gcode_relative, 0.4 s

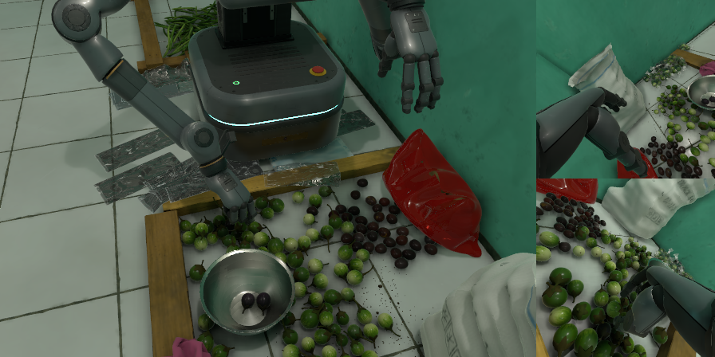R 463 -194 77, 1 -1 -100, 89 47 0, 21, tips 17 20 123, 26 72 125, 6 43 71, -13 40 64. L 548 103 449, 0 0 -100, -100 0 0, 96, tips 17 13 122, 29 -106 123, 6 -107 125, -18 -107 121. Camera 1137 -322 883, -68 21 -70, 28 96 1

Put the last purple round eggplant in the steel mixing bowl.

T1 G91 G1 X-8.2 Y-2.4 Z9.6 A-1.5 B-0.6 C-14.6 S21.1
T1 M100 (middle) 0.0 -0.3 1.2
T1 M100 (ring) 0.2 0.1 1.2
